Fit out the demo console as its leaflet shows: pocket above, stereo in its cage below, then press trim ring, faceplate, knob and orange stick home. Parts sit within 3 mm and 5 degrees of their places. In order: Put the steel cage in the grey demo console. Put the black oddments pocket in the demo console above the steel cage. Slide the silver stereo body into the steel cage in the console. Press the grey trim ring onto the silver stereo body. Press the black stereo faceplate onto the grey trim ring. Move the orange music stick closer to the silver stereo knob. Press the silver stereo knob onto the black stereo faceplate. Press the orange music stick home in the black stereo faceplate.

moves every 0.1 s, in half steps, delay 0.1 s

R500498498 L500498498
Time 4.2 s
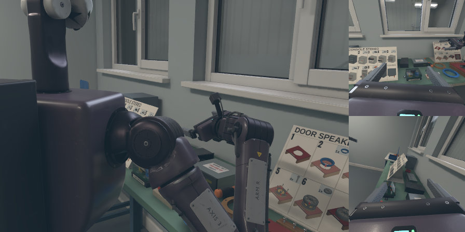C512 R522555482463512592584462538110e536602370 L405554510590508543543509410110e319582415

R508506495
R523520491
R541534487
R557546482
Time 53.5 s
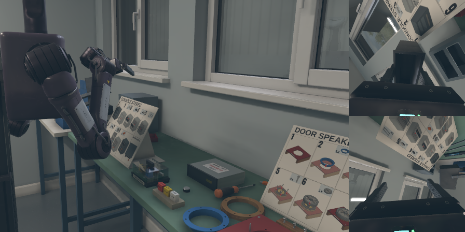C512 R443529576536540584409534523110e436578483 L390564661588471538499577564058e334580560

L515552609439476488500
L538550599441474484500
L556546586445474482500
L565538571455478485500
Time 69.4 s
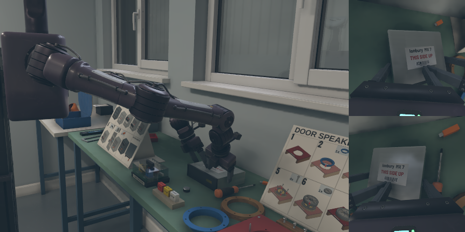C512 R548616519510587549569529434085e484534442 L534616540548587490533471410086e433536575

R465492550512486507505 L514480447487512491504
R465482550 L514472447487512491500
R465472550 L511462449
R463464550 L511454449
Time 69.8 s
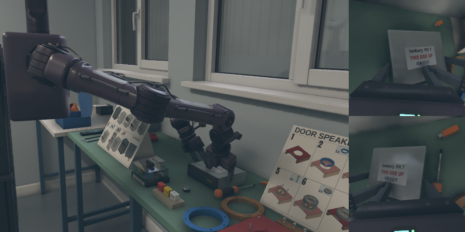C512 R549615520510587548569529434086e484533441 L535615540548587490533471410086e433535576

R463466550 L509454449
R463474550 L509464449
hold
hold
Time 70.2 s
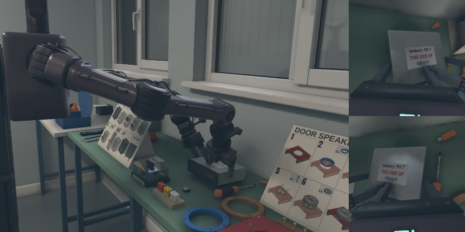C512 R548611520510587549569529434086e484532441 L535611540548587490533471410086e433534577

R451476545512486503500 L498468446
R433462540512488503500 L480452445489514489500
R413448536512490505500 L462440441489516489500
R402442532512490505500 L448434440487518491500
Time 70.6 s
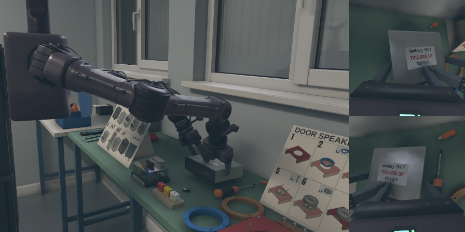C512 R542606518512587548568529432086e482531432 L529606539549587490532471410086e430534585

R394440529512492505500 L440432440486518493500
R392444527514492505500e483488455 L436436440488518493500
R388450525514492505500 L432442441488520493500
R386456524512494505500 L428450441488520493500
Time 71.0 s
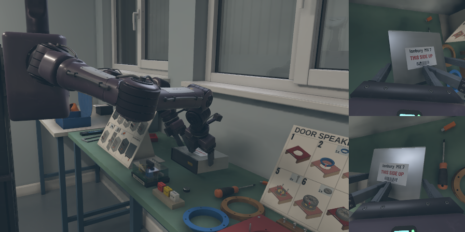C512 R525596515514587548564529429086e476527418 L513596537548587487527471408085e424533597

R390464525512494505500 L430458443488518493500
R396472525512492505500 L436466444486518493500
R414480526512492505500 L451476447
R432484532 L467480452488514493500
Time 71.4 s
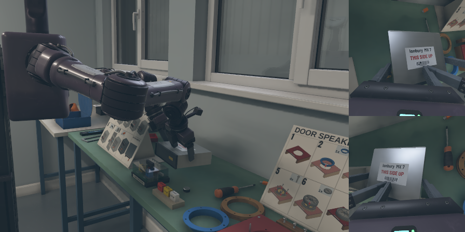C512 R509592512516587547561529426086e471525410 L498592534547587484523470407086e419533604

R454488535 L487482455488514493500
R467490538514488503500 L501484458
hold
hold
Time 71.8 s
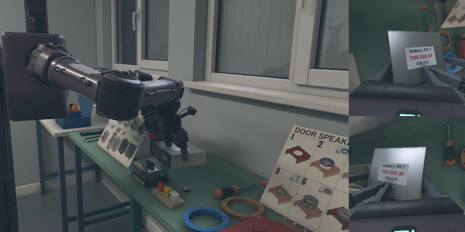C512 R506592511516587547560529426086e470525408 L495592533547587483522471407086e418534605

hold
B499501500
B493504500
B482509500
R469484540512488503500 B471514500
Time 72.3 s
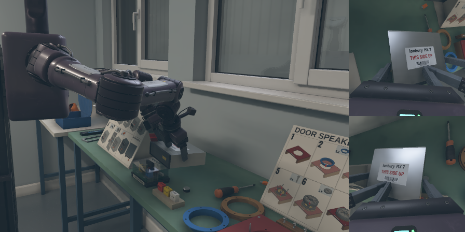C512 R504592511516587547560529426086e466525408 L494592534546587483522471407086e414534605

R463482540 B461519499
B453523499
B447525500
B444527500
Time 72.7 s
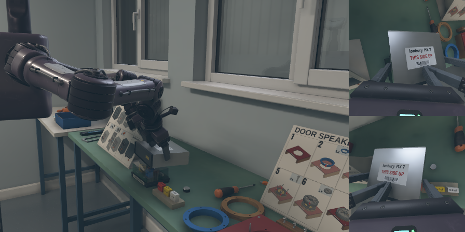C512 R483592511517587547560529425086e443525408 L472592533547587483522470407086e392534605

B444528499
B446527499
B449525500
B455522500
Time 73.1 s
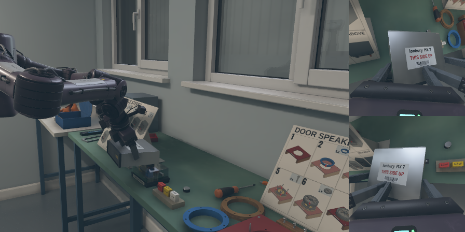C512 R455592511517587547560529425086e416525408 L445592533547587483521470407086e365534605

B462518499
B471514499
B482509500
hold
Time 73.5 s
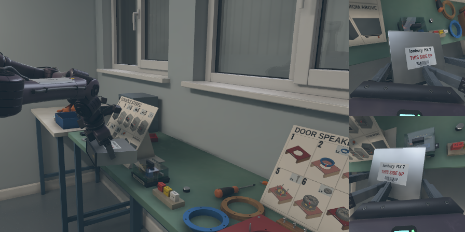C512 R438591511517587547560529425086e402525409 L427591533547587483521470407086e351534605

B500505502
B501512504
B500521507
B499530511
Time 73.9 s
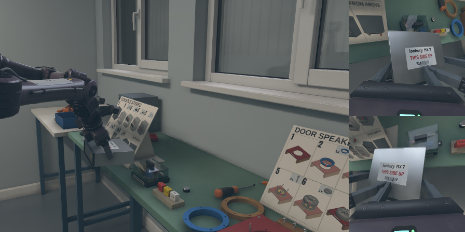C512 R438593514515587547560530426086e401525414 L427593537546587484522471407086e347534610

B499539514
B499547516
B499552518
B499557520
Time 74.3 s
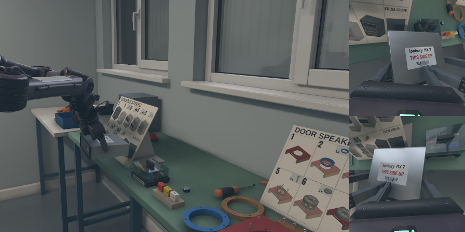C512 R427592537514587548563529428086e396525437 L415592559548587486526470408086e332534630

B499562521
B499565522
B499567523
B498568524
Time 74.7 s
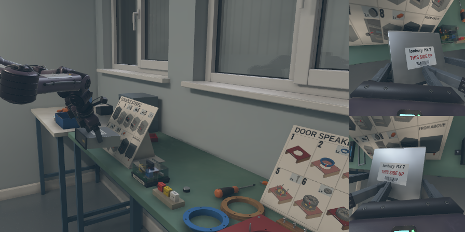C512 R412592570511587548568529433086e386525468 L398592591548587489532470410086e310534656

B498569524
B499567524
B499564523
B499560521
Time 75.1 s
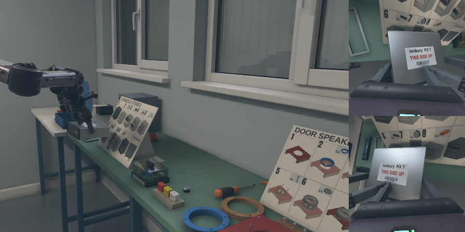C512 R392592605507587549573529438086e375525500 L377592624549587492539470413086e285534683

B499556519
B499551517
B499544515
B500536513
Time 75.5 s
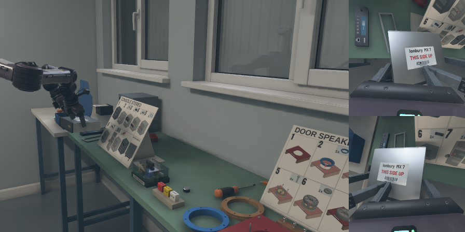C512 R374592631505587549576529442086e364525524 L359592650549587495544470415086e265534702

B500528510
B500519506
B500510503
B502503501
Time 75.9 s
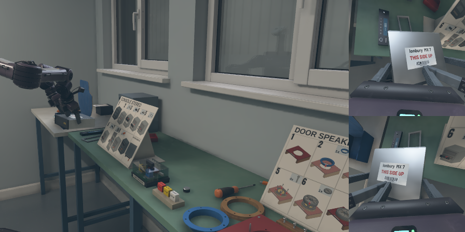C512 R366592643503587549578529444086e359525534 L350592661550587496546470416086e256534709

B508502500
B517505500
B527509500
B535512500
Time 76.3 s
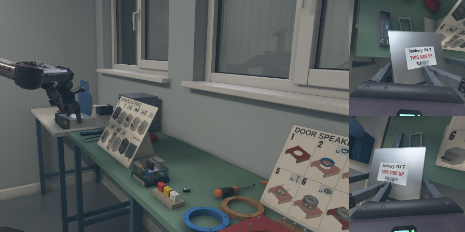C512 R369592645503587550578529444086e363525540 L353591664549587497546471416086e260534715

B540513501
B543514501
B544514500
B543514499
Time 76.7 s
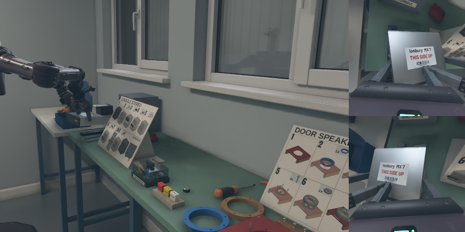C512 R379592664503587549578529444086e373525557 L362592683549587497546470417086e270534732

B539513500
B533511500
B526508500
B518505500
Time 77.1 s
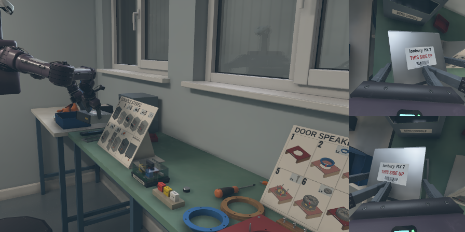C512 R387592679503587549578529444086e381525571 L371592697549587496546470417086e278534746

hold
hold
hold
hold
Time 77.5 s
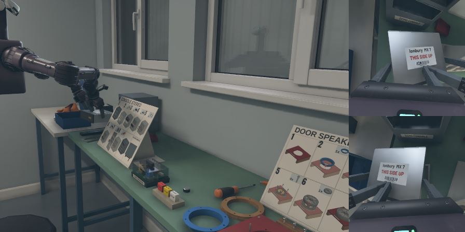C512 R389592681503587550578529444086e382525572 L373592699550587497546470416086e279534747

hold
hold
hold
hold
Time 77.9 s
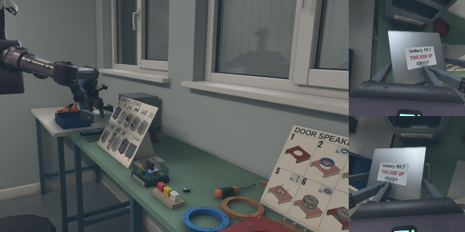C512 R389592681503587549578529444086e382525572 L373592700549587497546470416086e279534747

hold
R477490539512492507500 L534486470491516489500
R495494552512496507500 L553490484491520489500
R508496565512500505500 L567494494491524489500
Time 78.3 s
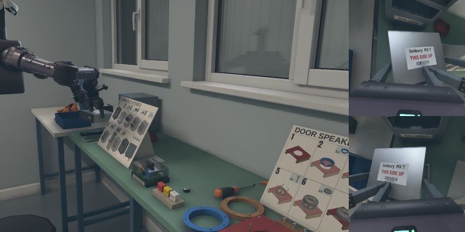C512 R391592682504587550576529443086e383526574 L375592701549587495544470415086e280533747

R511498569512502505500 L572494497491526489500
R506494565512500505500 L565492488493524489500
R494490556514498505500 L552488477493522489500
R479486547 L532484464
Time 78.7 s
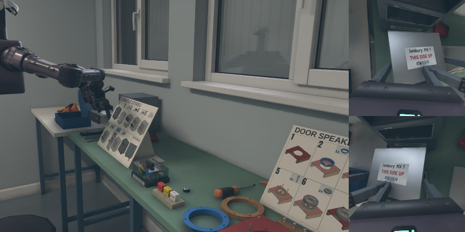C512 R400595688508587549571529436086e385528580 L386595709549587491536470411086e284531745

R469484540
L515482453
hold
R467486538512488505500
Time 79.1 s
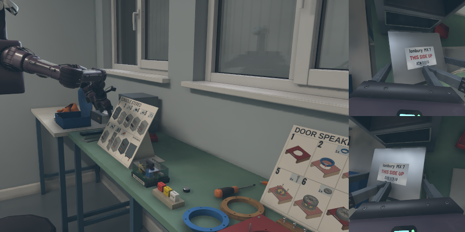C512 R401595689509587549570529435086e385528581 L387594710549587491535471411086e284531745

R471486538 L521484455
R477486545514488503500 L529484460491514487500
R485484549514488501500 L536482464493514485500
R488484553514488499500 L540482467493514485500
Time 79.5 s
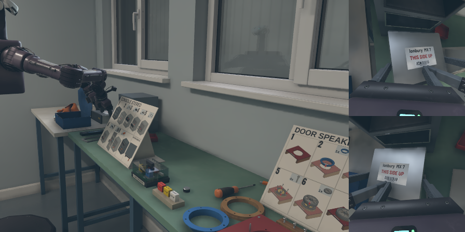C512 R402595690510586549570529435086e385528582 L389595711550586491534471410086e285531744

R488484555514488499500 L540482469
R486484553514488501500 L538482466491514487500
R483484549514488501500 L535482462493514485500
R473484544 L527482456
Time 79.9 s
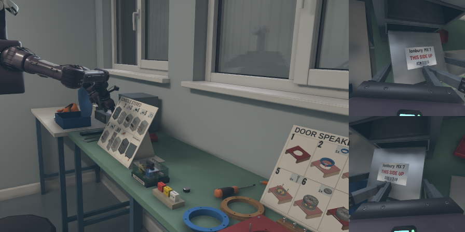C512 R407594693513585550570527434086e386529585 L394594714552585491532471410086e286530743

R467484540 L519482451491514489500
hold
hold
R467486540 L517482451491514491500
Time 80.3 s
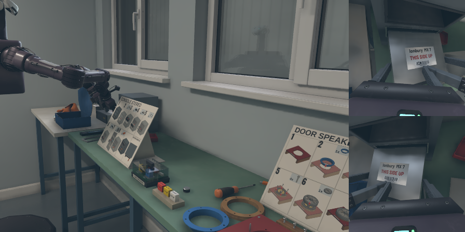C512 R408594694514585550570527434086e386529585 L395594715553585492532471410086e286530743

R469486542514486507500 L519482453490514493500
R471486542 L523482453
R473484544 L525482454
R471484544 L523482453
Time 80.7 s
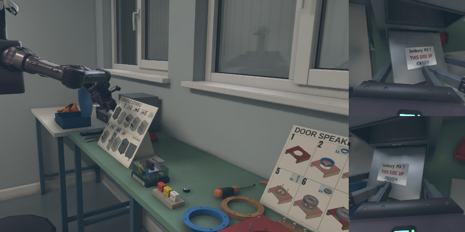C512 R409595694513585551570528434086e386529586 L396594715552585492532472410086e288530742

R471484544 L521482453
R471484542 L523482453
R471484542 L523482451
R471484544 L523484453
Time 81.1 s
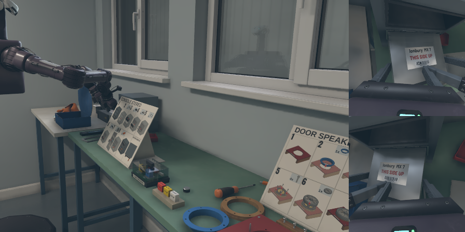C512 R410594695513585551570528434086e386529587 L397594716552585492532472410086e289529742

R471486544 L523484453
hold
hold
hold
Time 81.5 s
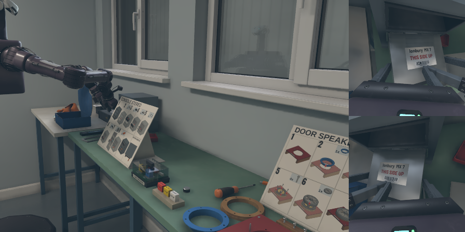C512 R411595696514585551570528434086e386529587 L398594717552585492532472410086e289529741

R477484549 L531482456
R490484557 L544482465
R498484562 L552484469
R498486564 L552486469
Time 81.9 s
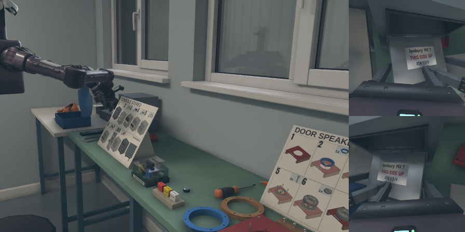C512 R415594698513585551570528434086e387530591 L402594719552585492532472410086e293528738

R494484562 L548484467
R490484557512486505500 L542484465
R485488539508488503500 L526488470494510494500
R485492519506494502500 L508492476496506498500
